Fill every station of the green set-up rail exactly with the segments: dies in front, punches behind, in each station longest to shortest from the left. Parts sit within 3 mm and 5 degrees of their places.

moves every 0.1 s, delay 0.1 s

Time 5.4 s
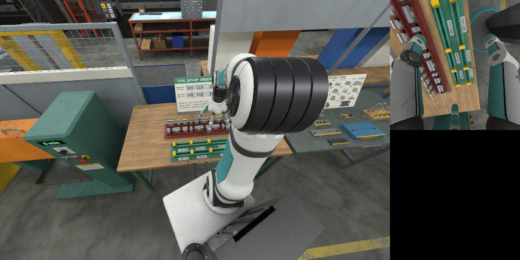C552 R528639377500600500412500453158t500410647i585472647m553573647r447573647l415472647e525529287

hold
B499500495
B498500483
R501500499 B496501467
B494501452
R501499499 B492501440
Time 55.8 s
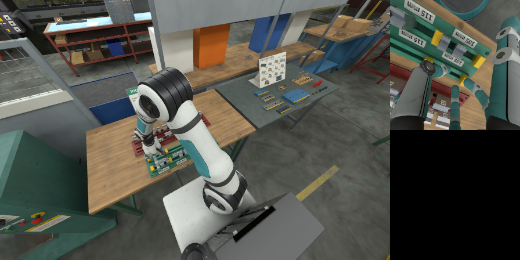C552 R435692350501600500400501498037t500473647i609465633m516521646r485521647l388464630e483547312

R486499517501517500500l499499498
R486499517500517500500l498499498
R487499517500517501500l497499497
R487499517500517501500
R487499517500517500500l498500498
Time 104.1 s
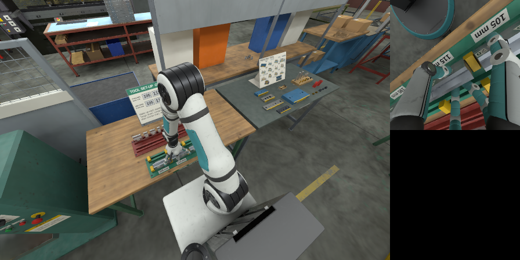C552 R466706354500600500454500589029t500475647i589471645m511518645r488518645l406470644e490549324

Rt500500499m501501500r499501500
R502498499t500499499m502501500r498501500
R502489499m502501500r498501500
R501478500
R496467503
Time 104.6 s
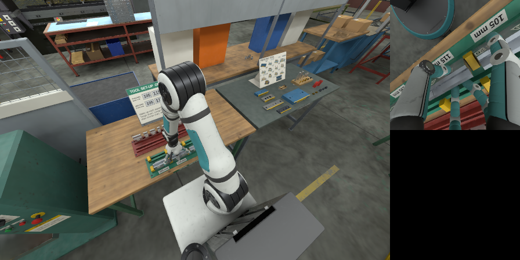C552 R466704354500600500454500589033t500474646i589471645m513519646r486519646l406470644e491548322

R488462509t500500501i523492484m501500501r500500501l481494485
R475471519t500504501m499498501r502498501
R464485527t500507501r502497501
R458495531t500505500m497496500r503496500
R457498533t500506500m497496500r503496500
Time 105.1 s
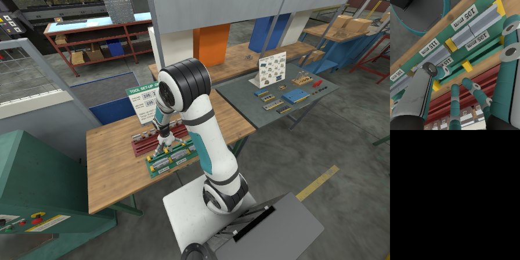C552 R453690364500600500454500589028t500478647i611464630m513518647r487518647l389464630e493544317

R458499532t500502500m498498500r501498500
R458499531t500509496i500500501m496494497r504494497l500500501
R458499531t500501500i501500500m499499500r501498500l500499500
R458499532t500505498i499501501m497496498r503496498l501500502
R458499531t500510495i496502504m494492495r506492495l506502505
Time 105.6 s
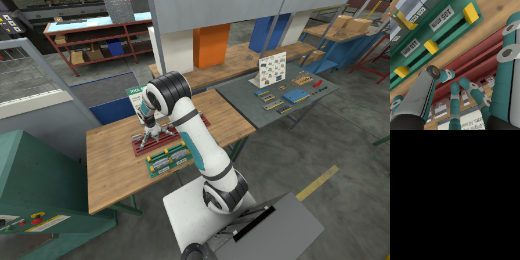C552 R430689382501600499454501589015t500485645i613463629m510513646r491513646l387463629e482556326

R458499531t500498501i500500499m500501501r499501501l500501500
R460501530i501499499l498500498
R464502527i502499498l496499497
R471502521l496498496
R480502515l497498496
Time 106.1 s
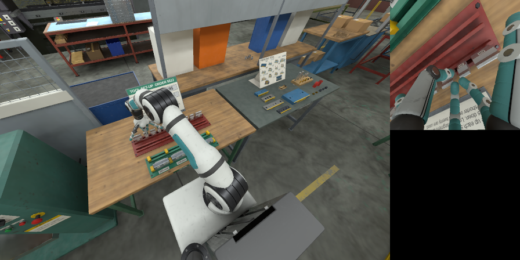C552 R408690398501600499454501589016t500484646i613463629m509513646r490513646l390465632e471575334

R490501508l498499498
hold
hold
hold
R501508500
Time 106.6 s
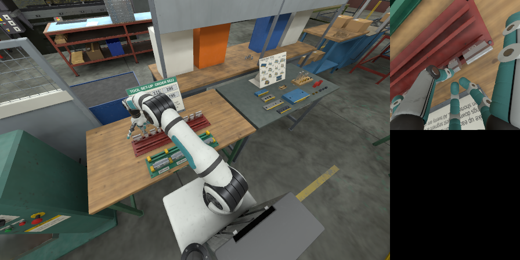C552 R404691401500600500454500589017t500483646i613463629m509514646r490513647l387463629e468582336

R501517500
R502519500
R502514500t500502500m499499500r501499500
R502510499t500505500m498496500r503496500
R501506499
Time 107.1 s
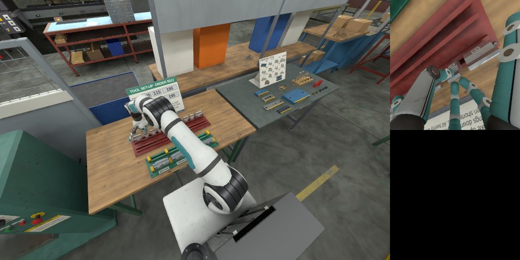C552 R404699401500600500454500589017t500484647i613463629m509514647r490513647l387463629e467586338

Rt500505500m497496500r503496500
Rt500500499m497496500r501499500
Rt500507496i499500501m497495497r504495496
Rt500519487i495502504m491486489r511485488l503501503
Rt500529478i494502505m485479480r516478480l506502505
Rt500530476i494502505m484478479r517477479l506502506
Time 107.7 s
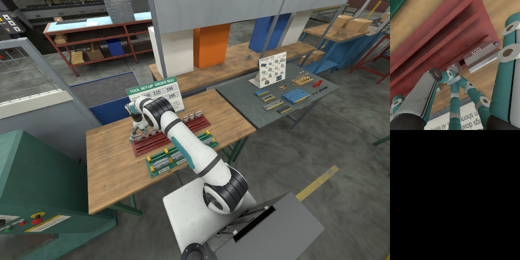C552 R404701401500600500454500589007t500488646i611464630m507509646r493509646l388463630e467587338

Ri494502505r516477480l506502505
Ri494502505l506502505
Ri494502504l506502505
Ri494502504m485478480l506502504
Ri494502504l503501502
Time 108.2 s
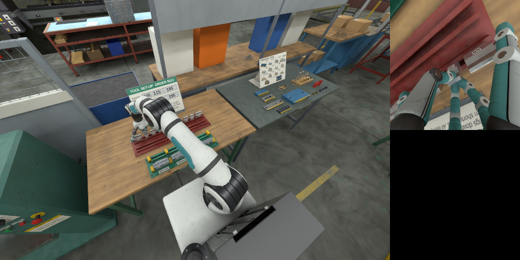C552 R404701401500600500454500589005t500489645i603467637m506509646r494509646l396466637e467587338

Ri493502504l502501501
Ri493502504l504501502
R502497499
Ri496502502r515477479l505502503
Rm485477479l505502502
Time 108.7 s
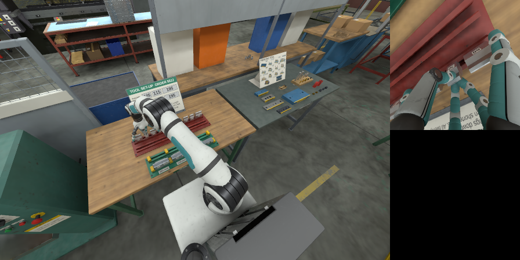C552 R404701401500600500454500589005t500489645i593470643m506509646r494509646l403468641e467587338

hold
Ri498500501l503501502
R502494500t500529477l503501501
R502487500
R502477499
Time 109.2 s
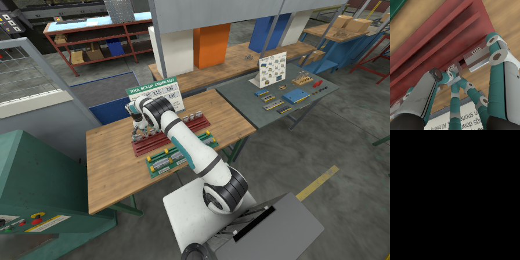C552 R404699401500600500454500589005t500489645i589471645m506509646r494509646l410471645e467587338

R502466498
R505460492
R510458484
R518465475
R527478468m486477479r514476480
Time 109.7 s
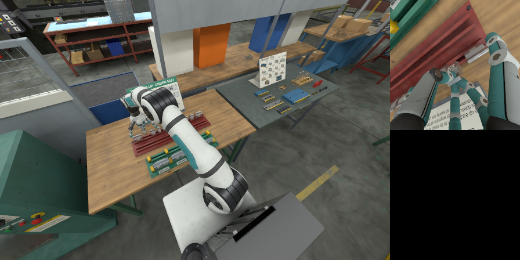C552 R407681396500600500454500589005t500489645i589471645m506509646r494509646l412471645e471574333

R533490464
R535496463
R537498464
R538498465
R538499467
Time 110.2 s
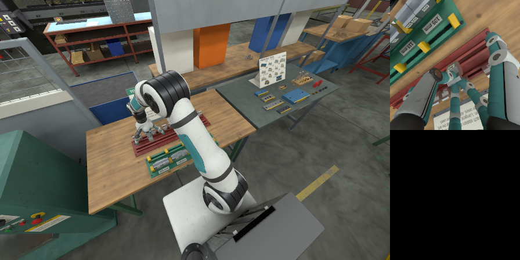C552 R424678377500600500454500589005t500489645i589471645m506509646r494509646l412471645e481554322

R536500470
R531501475
R525501481
R516500488
R508499495
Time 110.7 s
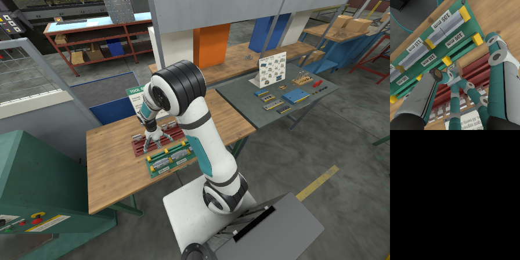C552 R440679363500600500454500589005t500489645i589471645m506509646r494509646l412471645e490544314

R502498499
hold
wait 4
R501499500
hold
Rt500528478m487476479r513476480
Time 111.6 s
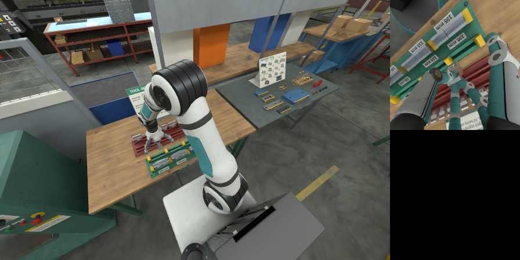C552 R441679363500600500454500589005t500489645i589471645m506509646r494509646l412471645e491543313

hold
R502499500
R502508500501500500500
R501517500
R501522500501500501500
R501522500
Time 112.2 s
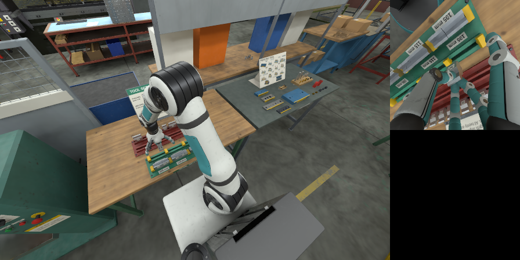C552 R440685363500600501454500589005t500489645i589471645m506509646r494509646l412471645e489545315

R503521499
R502520499
R502518500
R502514500
R503510501
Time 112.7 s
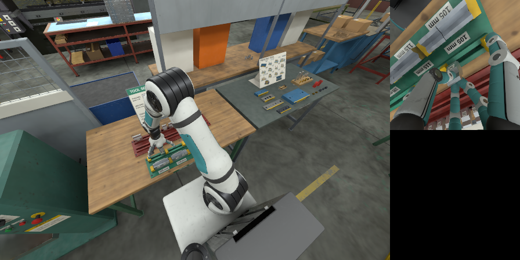C552 R441697363500600501454499589005t500489645i589471645m506509646r494509646l412471645e484551320

R503507501
R503504500
R502503499
hold
hold
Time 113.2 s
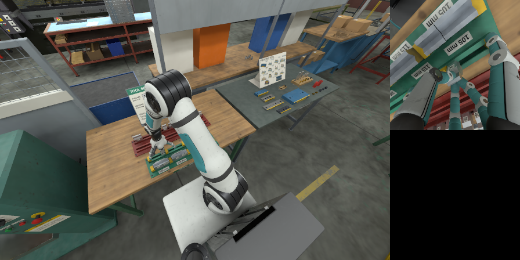C552 R441701363499600501454499589005t500489645i589471645m506509646r494509646l412471645e482553322

hold
R502500500t500516490m493487490r507487491
R502501500t500501500m499500500r500499500
Rt500499500m500501500r500501500
Rr499500500
Rt500500499m500500499r499500499
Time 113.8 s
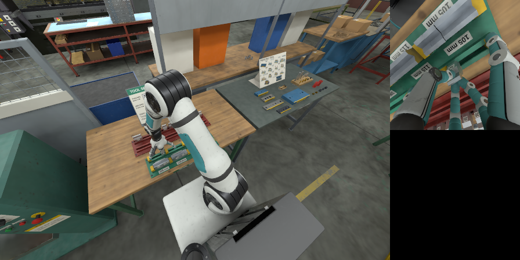C552 R441701363499600501454499589009t500487646i589471645m507510646r493510646l412471645e482553323

Rt500500499i502500499m501501499r499501499l498499499
Rt500498499i503499499m502502499r498503499l497499499
R501497500m502502500r498503500
R501489500m501502500r499502500
R501480502t500499501i508497495m501501501r499501501l492497495
R500473512i511497493l488496493
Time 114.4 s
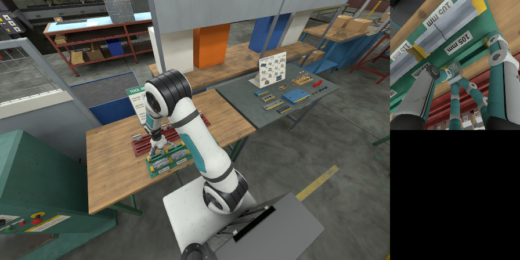C552 R441699363499600501454499589015t500485645i592470644m509512646r491513646l409470644e483553322

R499473525i515495490l487496492
R498482539i512496491m500501500l489497493
R497493548499500499500t500499500i509497492l491497493
R497499551i504499496l493498494
R497499551
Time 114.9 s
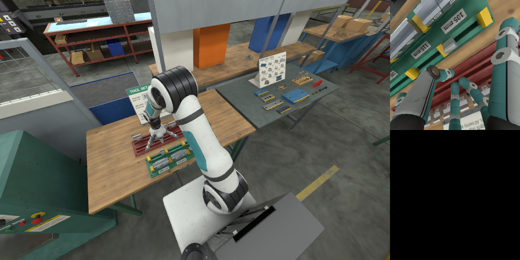C552 R440689380500600501454499589017t500484646i607465634m510513646r490513646l391465633e486553326

R498499551l496499497
R498499551
R497501548l498499498
R497502544
R499502535
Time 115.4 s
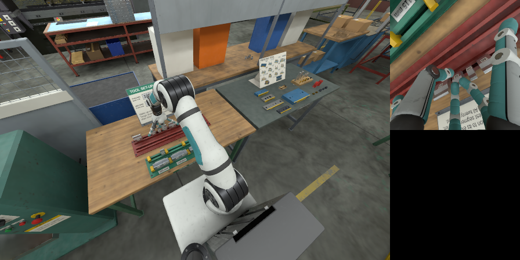C552 R438690407500600500454500589018t500483646i607465634m510514646r490513646l387464629e484567339

R500502525
R500501513
hold
hold
hold
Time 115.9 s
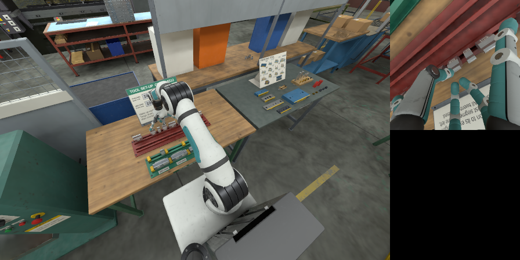C552 R437691419500600500454500589018t500483646i607465634m510514646r490513646l387463629e484575344

R501509499
R501518500
R501519500
R502514500500499500500t500501500i506498495m500499500r501499500
R502509499t500504500m498497500r503496500
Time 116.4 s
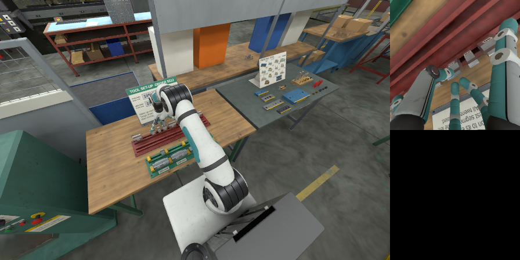C552 R437696419500600500454500589018t500483646i607465634m510514646r490513646l387463629e483578346

R501506499t500504500
Rt500504500m498496500r503496500
Rt500505500m498496500r503496500
Rt500499500m497496500r500500499
Rt500506496m497496497r504495496
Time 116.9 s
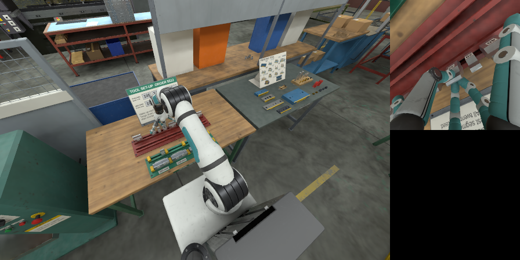C552 R437700419501600500453500588010t500487647i611464631m508511647r493510647l387463629e482580347

Rt500518487i499500501m490487489r510485488l503501503
Rt500529478i496501504m485480481r516478481l506502505
Rt500530476i493502506m484478479r517477479l507502506
Rt500529477i493503506r516477480l506502505
Ri493502505m485478480l506502505
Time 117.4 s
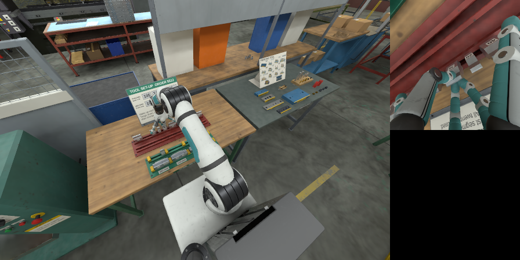C552 R437701418501600500453500588005t500489645i608465634m506509646r494509646l392465634e482580347

Ri495502504l506502505
Ri496501503l506502504
Ri496501503r515477480l503501502
Ri499501501l502501501
R502497499l503501502
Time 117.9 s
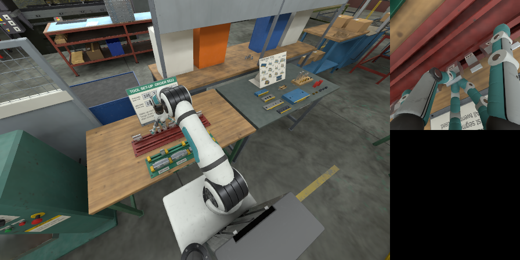C552 R437701418501600500453500588005t500489645i600467640m506509646r495509646l401468640e482580347

hold
Rl504501502
hold
hold
R501491500l503501501
R501483500
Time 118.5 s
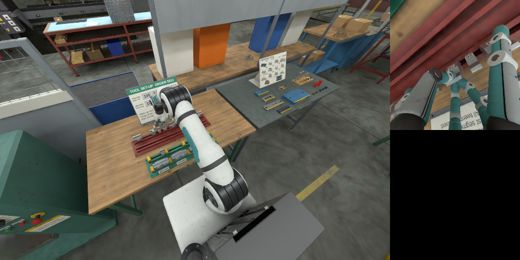C552 R437700418500600500453500588005t500489645i600468640m506509646r494509646l406469643e483580346

R502473499l504501502
R503465496
R506458489
R508459480
R508470468
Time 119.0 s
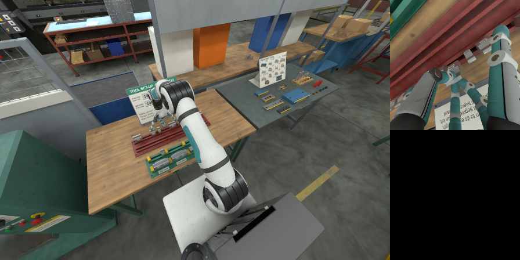C552 R438686416500600501453500588005t500489645i600468640m506509646r495509646l410470645e485570342

R507484458
R505493453
R501496452
R498498452
R496498452
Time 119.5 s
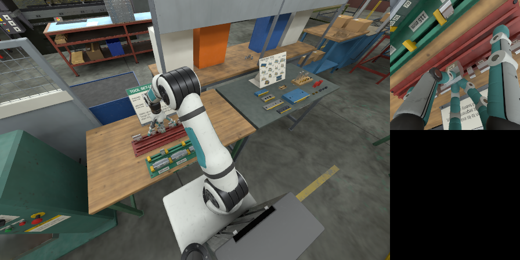C552 R440678395500600501453499588005t500489645i600468640m506509646r495509646l410471645e489554328

R495498452
R493498453t500528478m485477479r514476480
R493499455
R493500459
R494501468
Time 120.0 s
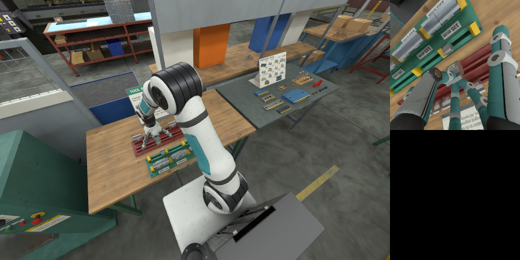C552 R436678369501600501453499588005t500489645i600468640m506509645r494509646l410471645e489546316

R496501477
R498500488
R500498496
hold
R502498500
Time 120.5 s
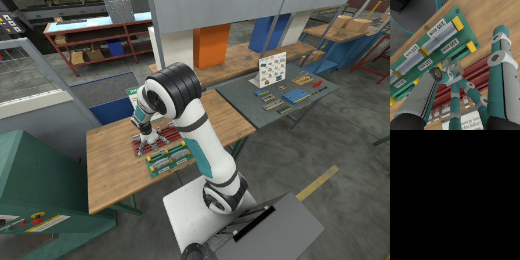C552 R433679359501600501453500588005t500489645i600468640m506509645r494509646l410471645e488544312

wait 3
R501499499
hold
hold
R502498500
hold
R501503500
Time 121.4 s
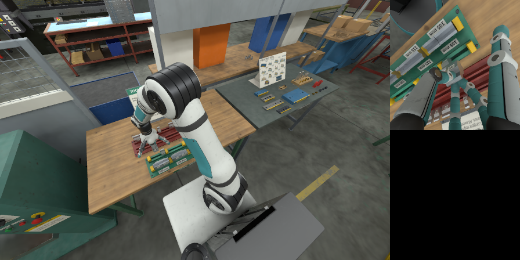C552 R433679359501600500453500588005t500489645i600468640m506509645r494509646l410471645e488544312

R501512500
R501519500
R501521501
R502522500
R502521500
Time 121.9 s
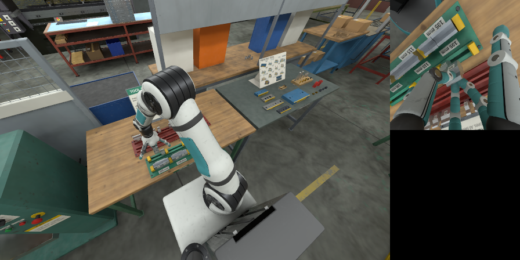C552 R433687359501600500453500588005t500489645i600468640m506509645r494509646l410471645e484548315

R502519500
R502515500r513476480
R503512500
R503508500
R503506500
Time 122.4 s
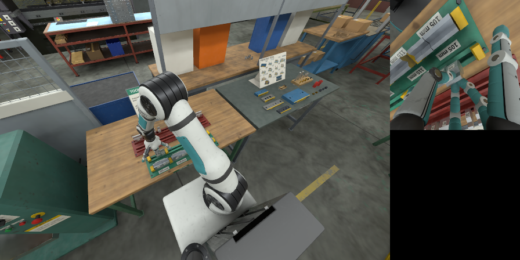C552 R434698359501600500453500588005t500489645i600468640m506509645r494508646l410471645e479553319

R503504500
hold
R502499500
hold
hold
R502500500t500515490m492487490r507487491
